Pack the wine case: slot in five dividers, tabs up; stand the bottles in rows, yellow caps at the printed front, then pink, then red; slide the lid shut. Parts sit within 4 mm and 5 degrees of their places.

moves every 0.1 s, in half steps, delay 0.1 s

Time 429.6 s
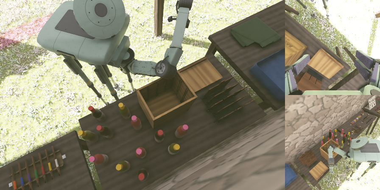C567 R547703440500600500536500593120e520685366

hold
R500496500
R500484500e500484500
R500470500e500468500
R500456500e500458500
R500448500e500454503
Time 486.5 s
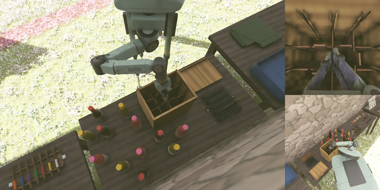C567 R522727342518591463411499454003e424692382

hold
hold
R500500497
hold
R500500500
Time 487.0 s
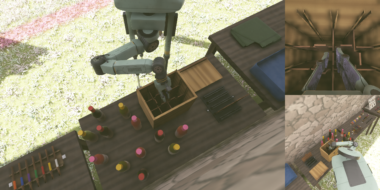C567 R522727342519591463411500454021e424692382

R500492500
R500482500
R500460500
R500436500
R507418500500494500500
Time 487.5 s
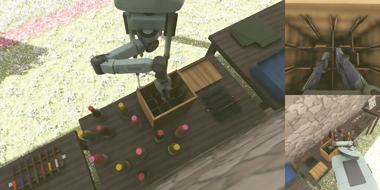C567 R522721342519591463411500454021e425687382

R520408497500484500500
R540422497501476502500
R566442495500472500500
R586466495500468500500
R596484495500464500500e569492436
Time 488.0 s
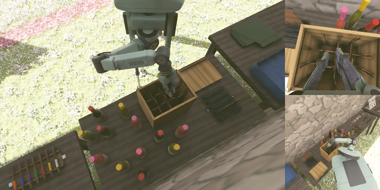C567 R532702341525591467421500439021e435678373

R596496495500462500500
R589500496499462498500
R584500495499464498500
R584500495499462498500
R584502495500462500500
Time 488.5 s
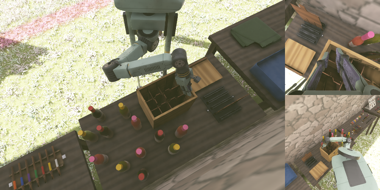C567 R556700340534591478446500416021e454678359

R579504496500464500500
R579504496499462498500
R578506497499462498500
R575506496500464500500
R580508497502464499500
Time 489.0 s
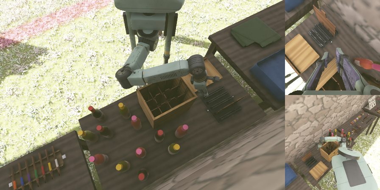C567 R577701339539592491478500402021e472680350

R580510497500464497500e579522476
R580512497499462498500
R582516496499462498500
R586518495500462500500
R591520494500464500500
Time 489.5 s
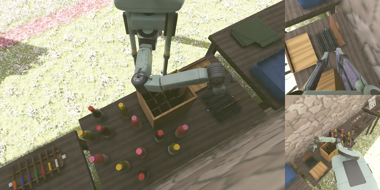C567 R599705338540591506513501401021e495685346

R596522495499464498500
R599524496499466498500
R601528494499470498500
R588528497499478498500
R563524498499488498500
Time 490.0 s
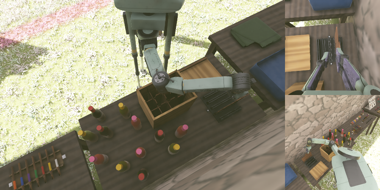C567 R624711337536591518543501409021e523687349

R535516496497496500500
R518512497
R510508497499500498500
R503506498
R502504499
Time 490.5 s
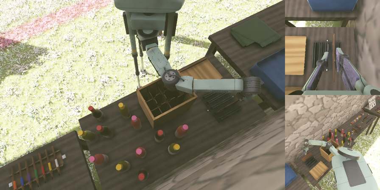C567 R632715336536592519546500411021e528688351

hold
hold
hold
R500510500500500500505
R498524501
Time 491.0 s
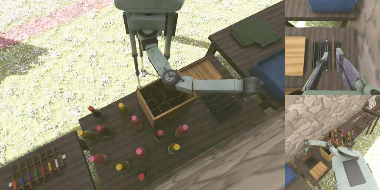C567 R632716336536591519546500411022e528689351

R499542498
R499552498
R500548500
R500532500
R500514500
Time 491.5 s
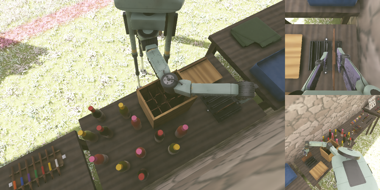C567 R632727336536591519546500411026e526694349

hold
hold
R500500500500500500474
hold
hold
hold
